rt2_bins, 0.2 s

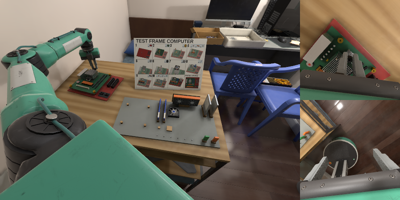R 442 -235 284, 0 0 -100, 0 -100 0, 110. L 460 833 75, 0 0 -100, 83 -56 0, 13. Base. Head 40 47. Camera 115 53 574, 52 44 -73, 64 -77 0

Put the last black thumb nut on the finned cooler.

0 128 128 128 128 128 128 0 128 128 125 128 128 128 255 128 128 128 128 128
